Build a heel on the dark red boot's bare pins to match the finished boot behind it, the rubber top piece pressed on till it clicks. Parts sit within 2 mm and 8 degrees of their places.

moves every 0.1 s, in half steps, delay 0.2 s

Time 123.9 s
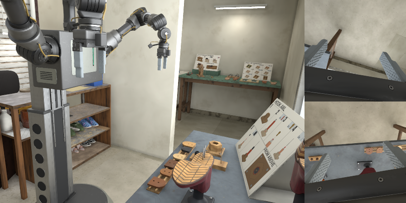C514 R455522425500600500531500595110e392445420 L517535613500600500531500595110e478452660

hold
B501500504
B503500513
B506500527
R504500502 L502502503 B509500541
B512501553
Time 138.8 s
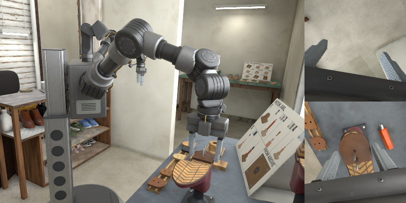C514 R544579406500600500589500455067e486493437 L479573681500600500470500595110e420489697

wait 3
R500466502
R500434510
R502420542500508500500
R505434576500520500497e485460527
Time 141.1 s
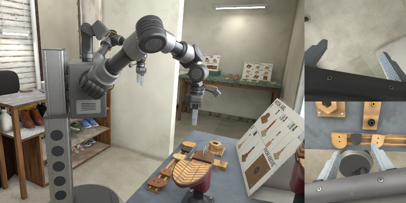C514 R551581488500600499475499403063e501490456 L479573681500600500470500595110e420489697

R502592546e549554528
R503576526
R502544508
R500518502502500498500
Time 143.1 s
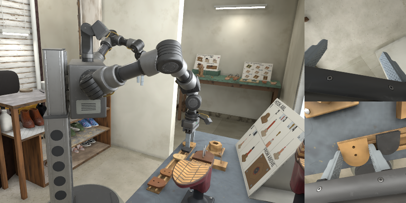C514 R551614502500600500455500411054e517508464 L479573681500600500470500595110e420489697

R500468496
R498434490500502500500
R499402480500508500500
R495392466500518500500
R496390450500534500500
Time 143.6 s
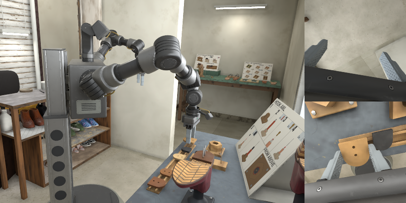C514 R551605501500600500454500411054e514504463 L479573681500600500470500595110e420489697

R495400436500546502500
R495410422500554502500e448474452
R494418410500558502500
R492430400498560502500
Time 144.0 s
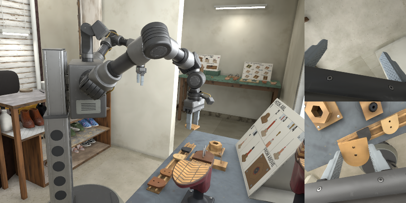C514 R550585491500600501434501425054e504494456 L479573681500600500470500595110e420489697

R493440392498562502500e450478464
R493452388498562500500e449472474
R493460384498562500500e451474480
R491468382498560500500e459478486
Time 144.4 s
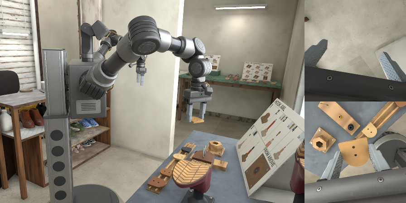C514 R549571471500600501409500458054e494490446 L479573681500600500470500595110e420489697

R493476380498560500500e469486487
R493482376498562500500e476488491
R491488376498562502500e486498489
R491492376498558500500e497508488
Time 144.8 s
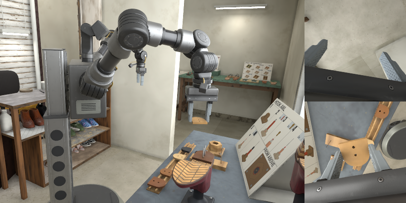C514 R547565448500600501400500498054e485486442 L479573681500600500470500595110e420489697

R493496376498554500500e504510492
R493504376498542500500e512514497
R493510384498528500500
R494520406498516500500
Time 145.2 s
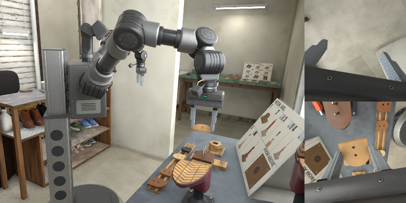C514 R545563423500600501407500536054e483487440 L479573681500600500470500595110e420489697

R495526432
R498520464
hold
hold
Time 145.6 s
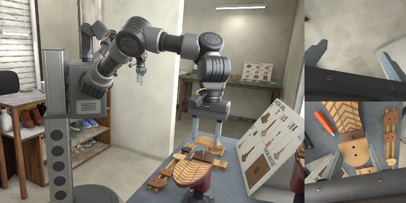C514 R544567406500600500411500545054e486492438 L479573681500600500470500595110e420489697

hold
hold
hold
R500502500
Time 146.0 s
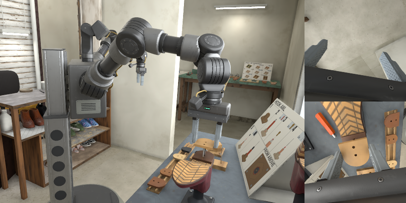C514 R544568406500600500411500545054e487493438 L479573681500600500470500595110e420489697

R502502502
R502506502
R500508502
R498512500
R500512500
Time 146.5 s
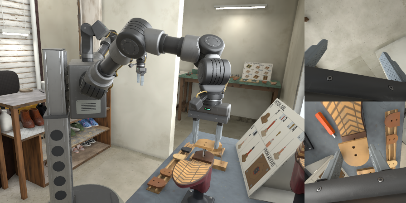C514 R544569406500600500411500545054e487493438 L479573681500600500470500595110e420489697

R500512500
R500510500
R500510500
R500510500
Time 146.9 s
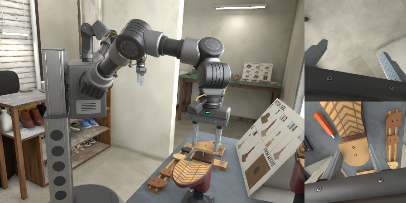C514 R544571406500600500411500545054e487494437 L479573681500600500470500595110e420489697

R500510500
R500510500
R500510500
R500510500
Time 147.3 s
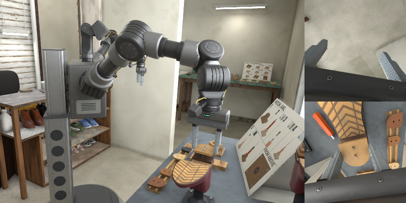C514 R544573406500600500411500545054e486495436 L479573681500600500470500595110e420489697

R498512500
R498512500
R500510500
R500508500500500500510
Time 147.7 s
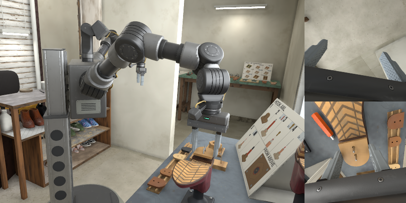C514 R544576406500600500411500545054e486496435 L479573681500600500470500595110e420489697

R500506500500500500509
hold
hold
hold
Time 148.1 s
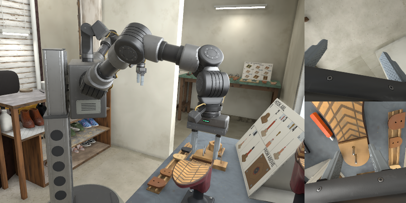C514 R544577406500600500411500545061e486497434 L479573681500600500470500595110e420489697

hold
R498470502
R494442504500504500500
R471426513500518500500
R445436524500534500500e440450499
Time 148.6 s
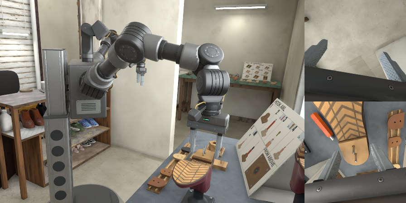C514 R544574406500600500411500545063e486496434 L479573681500600500470500595110e420489697

R423466533500554500500e409454480
R412500534500568500500e399472466
R410532536502576500500e402498454
R418552534502580502500e414512456
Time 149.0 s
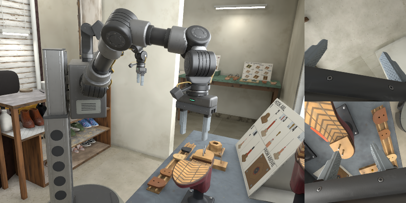C514 R533564411501600499426501567063e475487435 L479573681500600500470500595110e420489697

R429568531502580502500e432530453
R439578525500580502500e448546450
R451586522500578500500e462560448
R459594516502576500500e476566453
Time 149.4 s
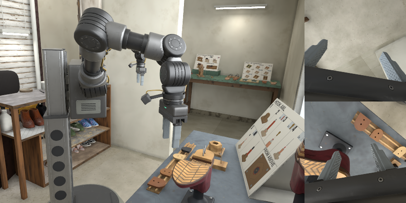C514 R517574417500600500471500596063e458489426 L479573681500600500470500595110e420489697

R469598513502566500500
R475600511500554500500
R484588509500532500500
R492568506
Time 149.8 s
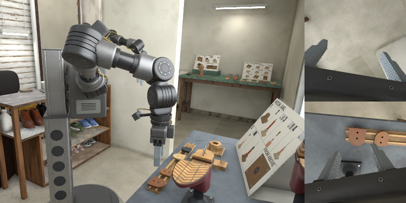C514 R510593421500600500520500598063e452501416 L479573681500600500470500595110e420489697

R496538502500502500500
hold
hold
hold
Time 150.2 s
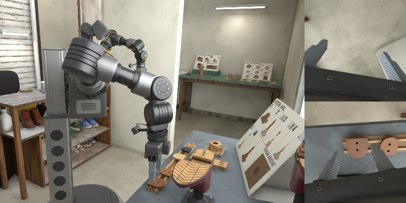C514 R508605422500600500529500596063e453510412 L479573681500600500470500595110e420489697

hold
R506508500500510500500
R508518502500520500500
R508528504500526500500
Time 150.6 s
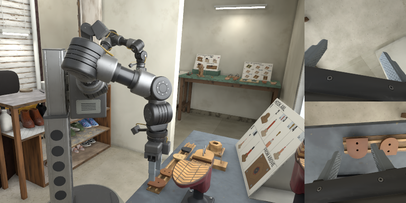C514 R508605422500600500529500596063e453510412 L479573681500600500470500595110e420489697

R506532504500522500500
R504532500500514500500
R502528500
R500518500
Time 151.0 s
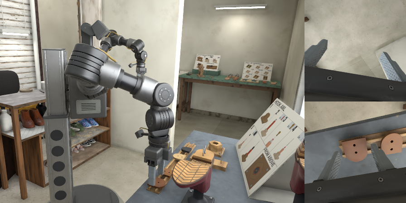C514 R510611422500600500544500590063e455513411 L479573681500600500470500595110e420489697

hold
hold
R500498500500500500476
hold
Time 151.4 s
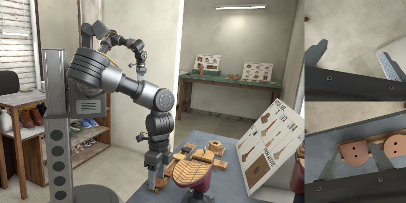C514 R510614422500600500545500589063e456516411 L479573681500600500470500595110e420489697

R500500500
hold
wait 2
R500470500500498500500
R502438498500492500500
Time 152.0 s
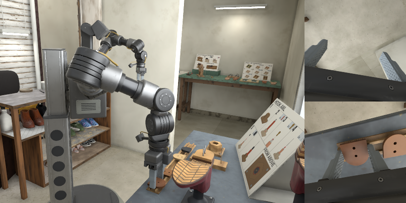C514 R510614422500600500545500589050e456516411 L479573681500600500470500595110e420489697

R506406496500472500500
R510396496500452500500
R516394493500434500500e495432532
R520402491500424502500e506414548
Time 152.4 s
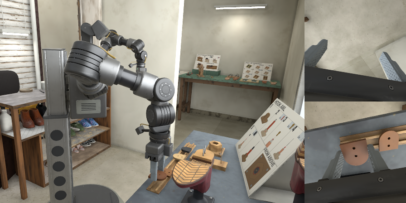C514 R510603422500600500538500593050e454510412 L479573681500600500470500595110e420489697

R529406485500418502500e518410557
R537410484500420500500e524422555
R547416480500420498500e534444550
R555424474500418500500e546456550
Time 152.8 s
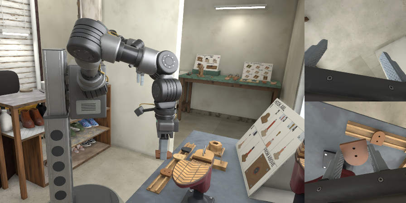C514 R514583420499600500489500599050e455495421 L479573681500600500470500596110e420489697

R563438469500418500500e566466555
R576450463500420500500e579472560
R586470460500426498500
R590488458498438498500
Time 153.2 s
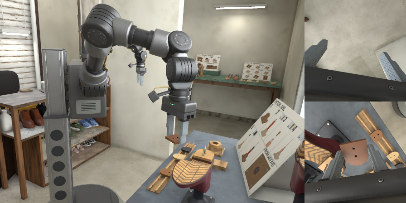C514 R524568415500600500438499579050e464485431 L478573681500600500470500595110e420489697

R572514465498462498500
R549528474498482500500
R523526485
hold
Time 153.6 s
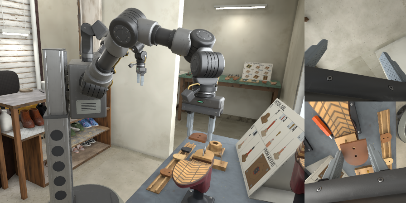C514 R541564407499600500412500547050e483486441 L479573681500600500470500595110e420489697

R500500500500500498500
R498498502
hold
R500504500
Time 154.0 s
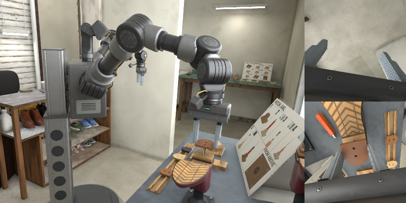C514 R544568405500600500411500545050e486489441 L479573681500600500470500595110e420489697

R500506500
R500508500
R500510500
R500510500
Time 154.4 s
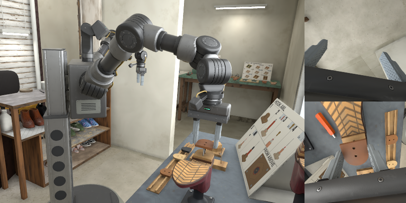C514 R544568406500600500411500545050e486489441 L479573681500600500470500595110e420489697

R498512500
R498512500
R500510500
R500510500
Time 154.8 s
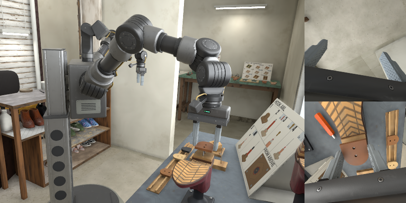C514 R544570406500600500411500545050e486490440 L479573681500600500470500595110e420489697

R500510500
R500510500
R500510500
R500510500
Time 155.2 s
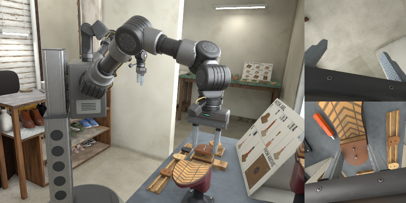C514 R544573406500600500411500545050e486491439 L479573681500600500470500595110e420489697

R500510500
R500508500500500500510
R498504500500500500509
hold
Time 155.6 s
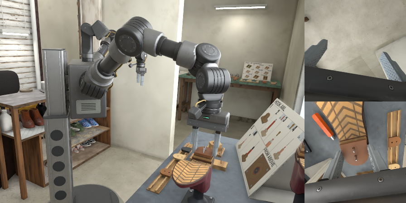C514 R544575406500600500411500545050e486492438 L479573681500600500470500595110e420489697

hold
R500500500
hold
hold
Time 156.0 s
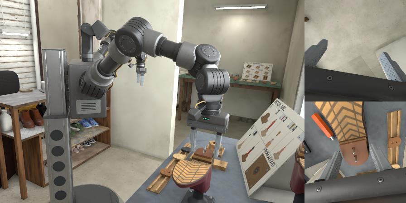C514 R544575406500600500411500545059e486492438 L479573681500600500470500595110e420489697

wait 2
R500470504
R497442512500498500500
R494432544500486500500
R489448580500472500497
R485470605500452500500
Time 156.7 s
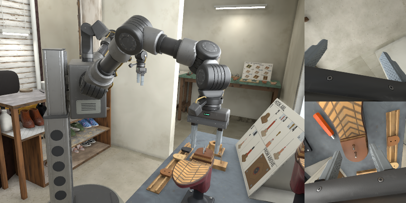C514 R544570406500600500410500544059e486489440 L479573681500600500470500595110e420489697

R483492613502436500500e462468508
R483512613502424500500e470488493
R485524609502422500500e483504483
R487536608500422500500e495510484
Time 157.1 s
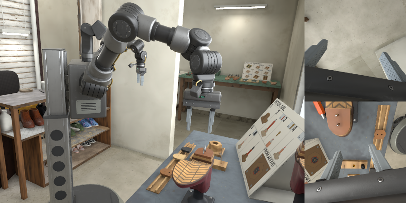C514 R541563425500600500401500516056e479480444 L478573681500600500470500595110e420489697

R487546606500422500500e506510492
R486558597500422500500
R486568589502422502500
R489582580502424502500
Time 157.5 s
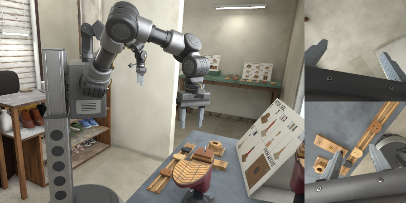C514 R539570446500600499407500463056e477481442 L479573681500600500470500595110e420489697

R491592568502428500500
R494598556502442500500
R494602544502458500500
R497588528502478500500
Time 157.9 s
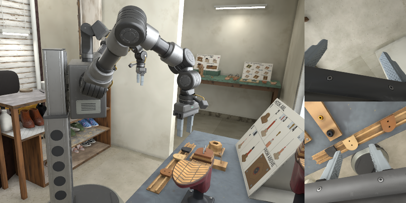C514 R536585462500600499438499421056e484484444 L479573681500600500470500595110e420489697

R497572516
R500540506
R498516502500500498500
R500500500
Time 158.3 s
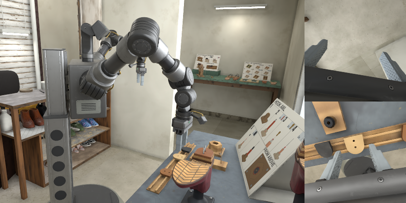C514 R536603469499600500455500411056e494492445 L479573681500600500470500595110e420489697

hold
hold
R500520500
R500538500
